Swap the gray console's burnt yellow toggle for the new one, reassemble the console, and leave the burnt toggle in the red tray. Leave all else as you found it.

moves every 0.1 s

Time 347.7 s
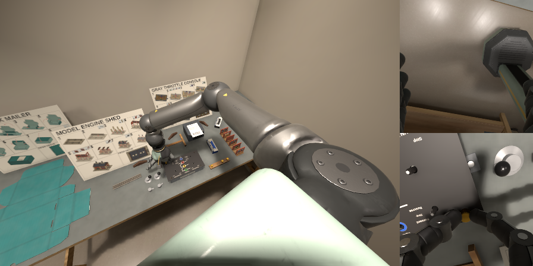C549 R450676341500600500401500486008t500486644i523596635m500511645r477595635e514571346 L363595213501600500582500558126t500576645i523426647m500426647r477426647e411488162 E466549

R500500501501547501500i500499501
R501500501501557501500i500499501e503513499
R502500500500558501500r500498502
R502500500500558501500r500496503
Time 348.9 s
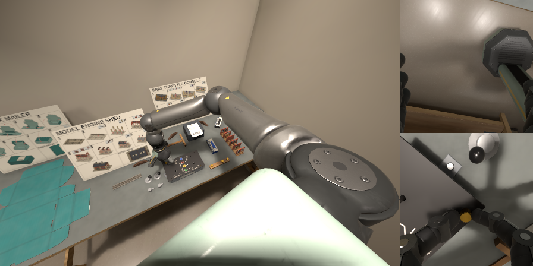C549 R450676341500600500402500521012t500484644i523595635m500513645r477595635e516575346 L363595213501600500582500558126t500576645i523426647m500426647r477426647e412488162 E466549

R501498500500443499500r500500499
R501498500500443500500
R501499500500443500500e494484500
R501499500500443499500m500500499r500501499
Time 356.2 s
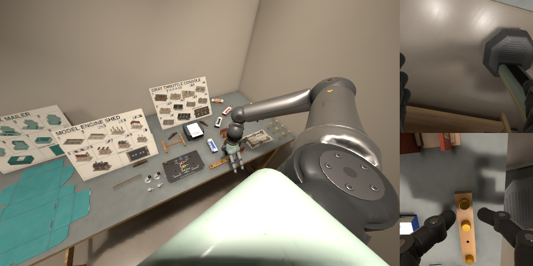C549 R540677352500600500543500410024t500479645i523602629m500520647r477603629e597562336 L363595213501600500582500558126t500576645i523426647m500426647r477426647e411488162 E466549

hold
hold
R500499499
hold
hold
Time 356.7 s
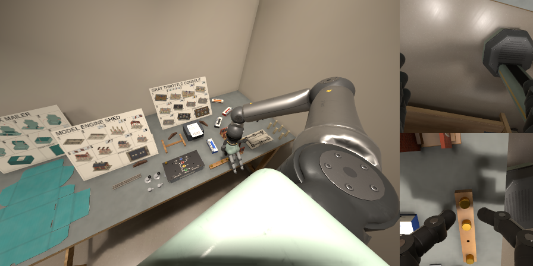C549 R540677352500600500543500410024t500479645i523602629m500520647r477603629e597562336 L363595213501600500582500558126t500576645i523426647m500426647r477426647e411488162 E466549

R502505500t500501500m500498500
R502511501t500504499i500498502m500493498r500498501e499509500
R502513500t500501500i500501500m500498500r500500499e497510501
R502511500t500502499i500500501m500496499r500499500e496506502
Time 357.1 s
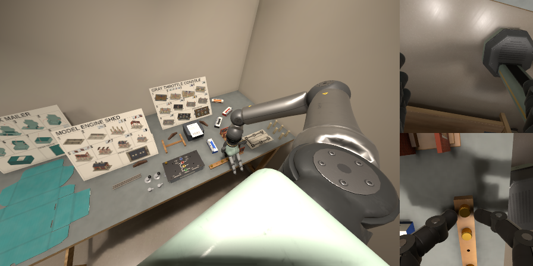C549 R540681352500600500543499410018t500481644i523603629m500516646r477601630e596565336 L363595213501600500582500558126t500576645i523426647m500426647r477426647e411488162 E466549

R500506500t500500501i500501499m500502501r500502499e497502502
Rr500501500e499500501
Ri500501499r500501500
Rt500501500m500499500
Rt500505500m500495500
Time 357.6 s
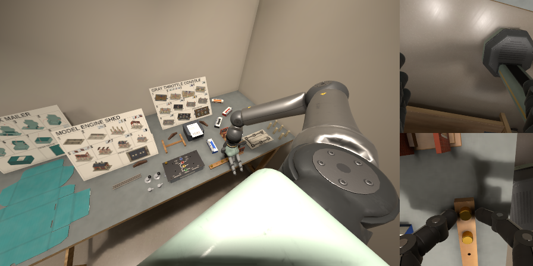C549 R540683353500600500543500410020t500481645i523603629m500518647r477603629e596565337 L363595213501600500582500558126t500576645i523426647m500426647r477426647e411488162 E466549

Rt500506500
Rm500495500
Rt500506500m500495500
Rt500502499m500499499
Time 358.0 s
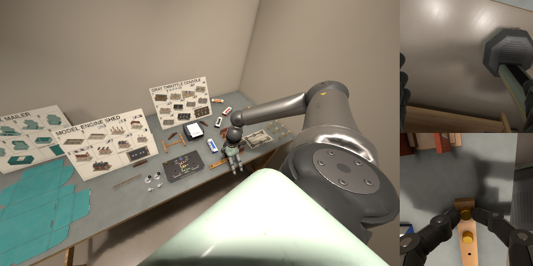C549 R540683353500600500543500410011t500485646i523603629m500513647r477603629e596565336 L363595213501600500582500558126t500576645i523426647m500426647r477426647e411488162 E466549

Rt500505498i500498502m500494497r500499501
Rt500507496i500494505m500489495r500496503
Rt500509496m500486494r500492506
Ri500494505
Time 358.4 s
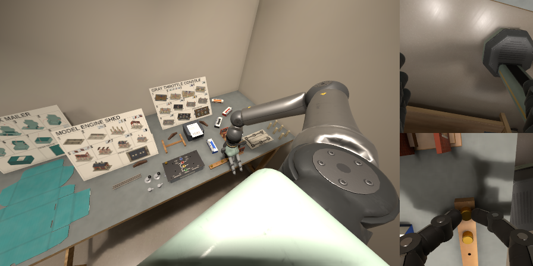C549 R540683353500600500543500410009t500486645i523599633m500513646r477599632e596565336 L363595213501600500582500558126t500576645i523426647m500426647r477426647e411488162 E466549

Ri500494505r500494505
Ri500494505r500493505
Ri500493505
R501497499500499500500r500493504
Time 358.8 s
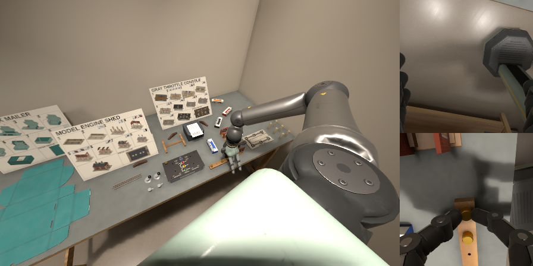C549 R540683353500600500543500410009t500486645i523593637m500512646r477592637e596565336 L363595213501600500582500558126t500576645i523426647m500426647r477426647e411488162 E466549

R500485499500498500500r500493504
R497471498500495500500i500497502r500493504
R488467495500482500500i500496502r500493504
R479470493500467500500r500493504
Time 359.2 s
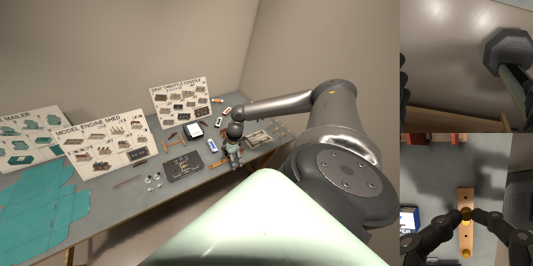C549 R538673352500600500555500416009t500486645i523588641m500512646r477583642e598562335 L363595213501600500582500558126t500576645i523426647m500426647r477426647e411488162 E466549

R474481491500457500500
R471492490499454499500i500496502e476496517
R471498490499452499500e471495519
R471499490499452500500i500495502
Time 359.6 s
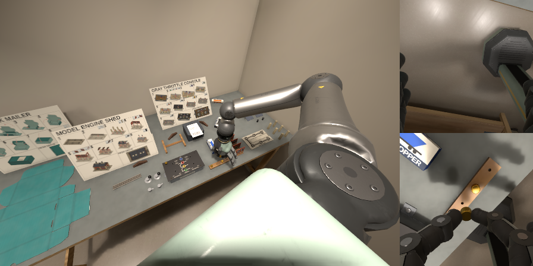C549 R526668348500600500595500470009t500486645i523583643m500512646r477579645e589561341 L363595213501600499582500558126t500576645i523426647m500426647r477426647e411488162 E466549

R471499489499452500500
R472499489500452500500
R472499489500452500500i500497501
R472500490499453500500e467497512
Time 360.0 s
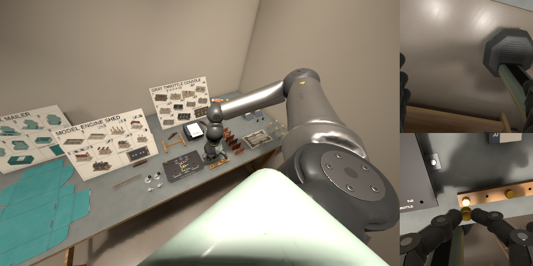C549 R513668343500600500591499542009t500486645i523579644m500512646r477578645e577560347 L363595213501600500582500558126t500576645i523426647m500426647r477426647e411488162 E466549

R472501490499453500500e467496511
R473503490500454500500e468499509
R478507492500463500500e471501507
R486511494500475500500
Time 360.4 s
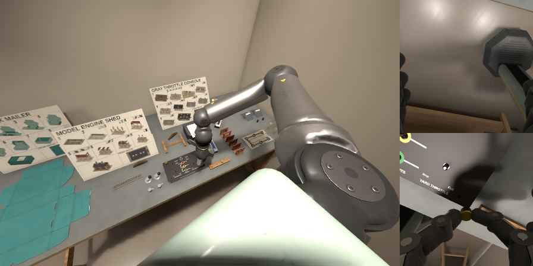C549 R502670339501600500546499589009t500486645i523577645m500512646r477578645e563560351 L363595213501600500582500558126t500576645i523426647m500426647r477426647e411488162 E466549

R493508497500486501500
hold
hold
hold
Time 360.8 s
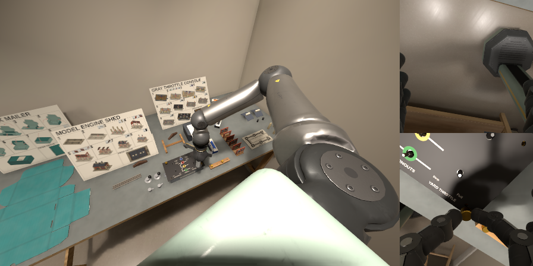C549 R500672339500600500535500594009t500486645i523577645m500512646r477578645e560560352 L363595213501600500582500558126t500576645i523426647m500426647r477426647e411488162 E466549

R501499499
hold
R500501500
R500504500
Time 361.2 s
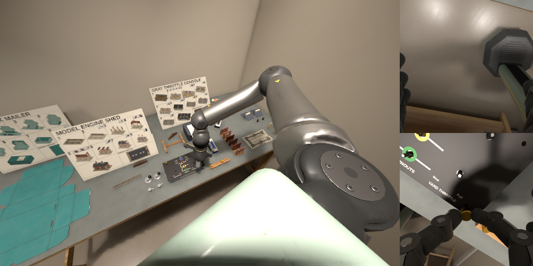C549 R500672339500600500535500594009t500486645i523577645m500512646r477578645e560560352 L363595213501600500582500558126t500576645i523426647m500426647r477426647e411488162 E466549

R501505500
R501505500
hold
R501501499
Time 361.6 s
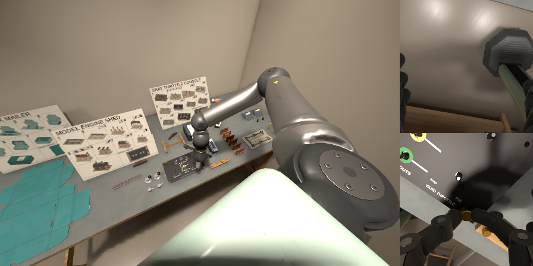C549 R500674339500600500535500594009t500486645i523577645m500512646r477578645e560562352 L363595213501600500582500558126t500576645i523426647m500426647r477426647e411488162 E466549

hold
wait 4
R502499499
hold
hold
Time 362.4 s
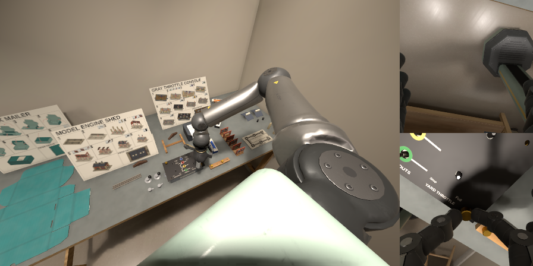C549 R500674339500600500535500594009t500486645i523577645m500512646r477578645e560562352 L363595213501600500582500558126t500576645i523426647m500426647r477426647e411488162 E466549

hold
hold
R500499500500500499500
hold
R501501499
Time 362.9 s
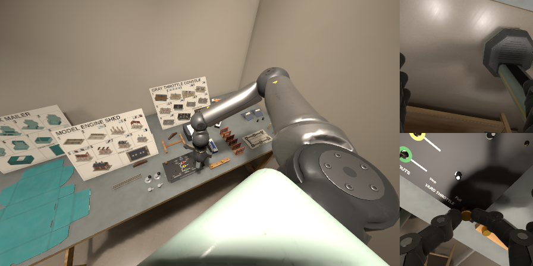C549 R500674339501600500535500594009t500486645i523577645m500512646r477578645e559562352 L363595213501600500582500558126t500576645i523426647m500426647r477426647e411488162 E466549

R501502499
R501502500
R501502500
hold
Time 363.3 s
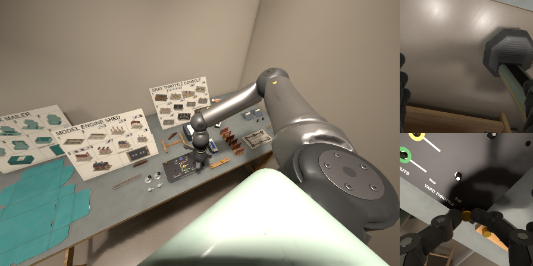C549 R500675339501600500535500594008t500486645i523577645m500512646r477578645e559562352 L363595213501600500582500558126t500576645i523426647m500426647r477426647e411488162 E466549

hold
R501499499
R502497499
hold
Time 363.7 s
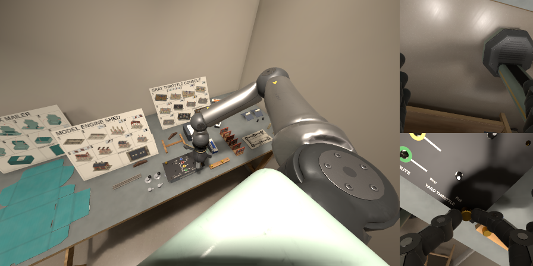C549 R500674339501600500535500594009t500486645i523577645m500512646r477578645e559562352 L363595213501600500582500558126t500576645i523426647m500426647r477426647e411488162 E466549

R501498500
hold
hold
R501501500
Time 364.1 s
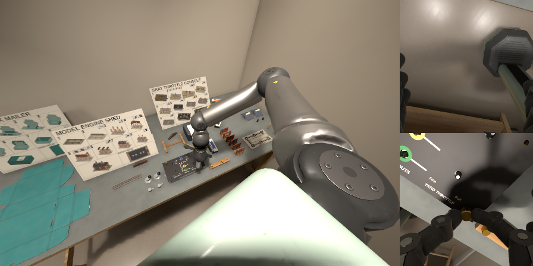C549 R500674339501600500535500594009t500486645i523577645m500512646r477578645e559562352 L363595213501600500582500558126t500576645i523426647m500426647r477426647e411488162 E466549

R501502500
R501502500
R501502500
hold
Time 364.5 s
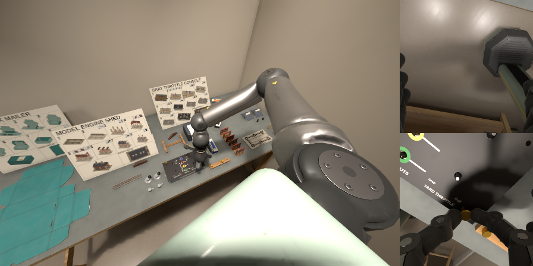C549 R500675339501600500535500594009t500486645i523577645m500512646r477578645e559562352 L363595213501600500582500558126t500576645i523426647m500426647r477426647e411488162 E466549

hold
hold
R501500499
R501500498500504501500
R501500498500524501500
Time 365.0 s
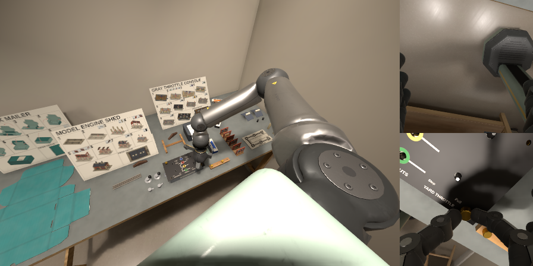C549 R500675339501600500536499593009t500486645i523577645m500512646r477578645e560563352 L363595213501600500582500558126t500576645i523426647m500426647r477426647e411488162 E466549

R500500498500546501500
R500499498500556500500e501505500
R500499498500558500500
R500500498501559500500
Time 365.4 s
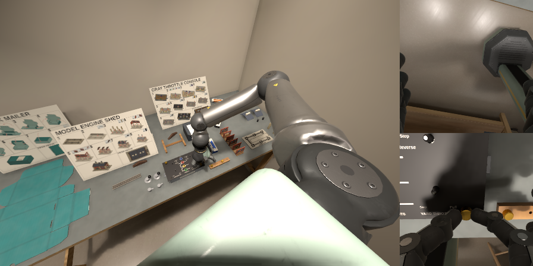C549 R500675339501600500592500540009t500486645i523577645m500512646r477578645e561565351 L363594213501600500582500558126t500576645i523426647m500426647r477426647e411488162 E466549

R500500499501558501500
R500499499501558501500e504505499
R500499499501558501500
R500500499501559500500
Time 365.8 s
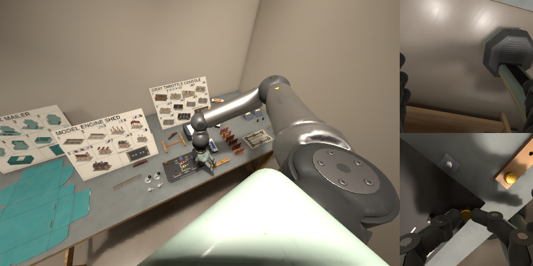C549 R500675339500600500589500454009t500486645i523577645m500512646r477578645e562568350 L363595213501600500582500558126t500576645i523426647m500426647r477426647e411488162 E466549

R500500499501558500500
R500500499501558501500e500504499
R500499499500558501500
R501499499500558501500
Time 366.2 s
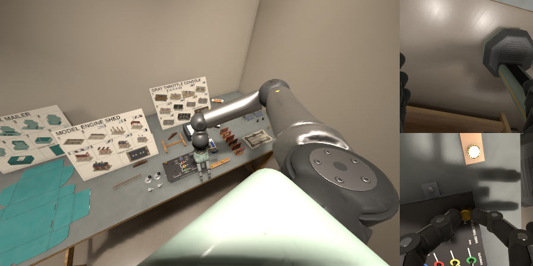C549 R500675339500600500521500402009t500486645i523577645m500512646r477578645e563571350 L363595213501600500582500558126t500576645i523426647m500426647r477426647e411488162 E466549

R501500499501559500500
R501500499501558500500
R501499499501554500500t500507498m500491497e501505499
R501499499500534500500t500502499m500497499
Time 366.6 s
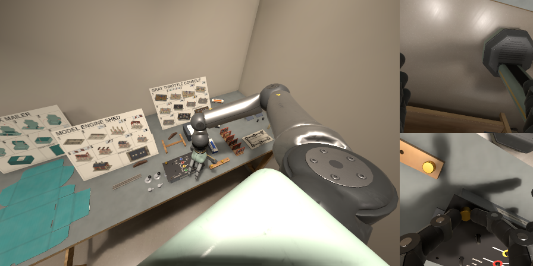C549 R500675339500600500446500416009t500485645i523577645m500512646r477578645e565574349 L363595213501600500582500558126t500576645i523426647m500426647r477426647e411488162 E466549

R501499498500508500500t500499500m500501500
R501499498500477500500
R501499499499453500500m500501500
R500499499499443500500t500500499m500501500e496491503
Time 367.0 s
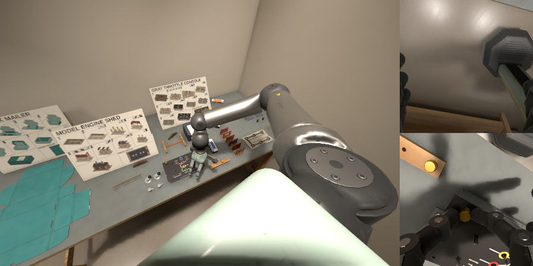C549 R500675339501600500461500408012t500483645i523577645m500513646r477578645e565574349 L363595213501600500582500558126t500576645i523426647m500426647r477426647e411488162 E466549

R500499499500441500500t500499500i500502499m500502500r500502499
R500499499500441500500t500499499
R500499499499442500500
R501499499499441500500
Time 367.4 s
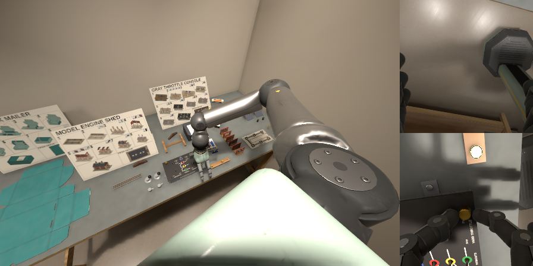C549 R500675339500600500537500407015t500482645i523579644m500515646r477580645e563570350 L363595213501600500582500558126t500576645i523426647m500426647r477426647e411488162 E466549

R501499500500442500500e495491502
R502500500500442499500i500510495m500501500r500511494
R501499500499443499500i500513493r500514492
R501499499499442500500i500517490r500514492
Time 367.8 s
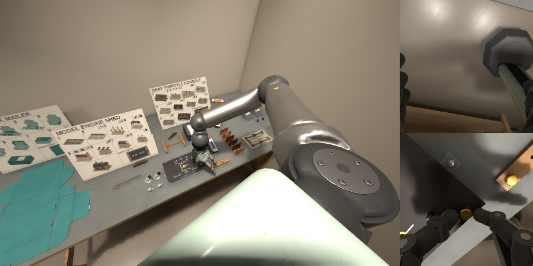C549 R500675339501600500598499480016t500482644i523586641m500515646r477588640e562567351 L363595213501600500582500558126t500576645i523426647m500426647r477426647e411488162 E466549

R501499500499442500500t500501500i500517488m500499500r500515489
R502499500500442500500t500504500i500512491m500496500e495493501
R502500499500445500500
R501499499500466500500m500496500
